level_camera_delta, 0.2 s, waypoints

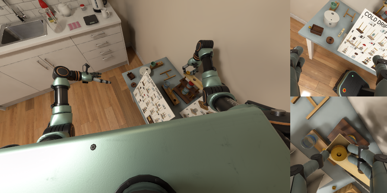R 352 627 515, 0 100 0, 99 0 -17, 34, tips 0 -27 146, 12 25 146, -12 25 147. L -298 576 416, 65 67 37, 69 -31 -65, 126, tips 0 75 145, 12 -74 147, -12 -74 147. Base. Camera 890, 0 90 43, 100 0 0

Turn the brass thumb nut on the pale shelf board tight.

R500500500500443500501t500500500i500500500m500500500 L500500499500500500500 B500500500
